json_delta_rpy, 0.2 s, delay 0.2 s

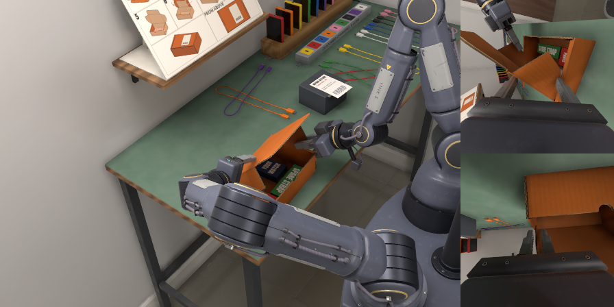R 441 -129 100, 85 1 -53, -1 100 0, 16. L 484 74 126, 2 -87 -50, 0 50 -87, 80. Base. Camera -90 802 1054, 48 -56 -68, -80 -59 -8

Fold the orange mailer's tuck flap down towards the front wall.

{"right": {"position": {"x": -23.1, "y": -7.3, "z": 12.9}, "rotation": {"roll": 0.5, "pitch": 1.6, "yaw": -0.7}}, "left": {"position": {"x": 0.1, "y": 0.0, "z": -0.6}}}
